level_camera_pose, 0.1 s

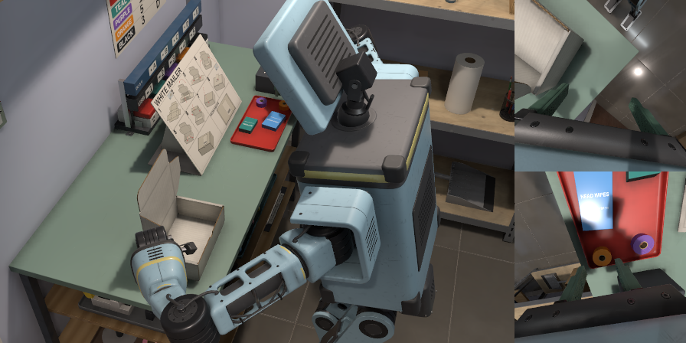R 111 1381 1898, 4 100 6, -95 2 30, 53. L -230 1350 1018, 3 99 16, 16 15 -98, 110. Base. Camera 1447, 0 68 73, 100 -1 0
R528845725504600506405502530053 L442838505503599516516515402110 B500500500

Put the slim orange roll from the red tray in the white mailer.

R527847725
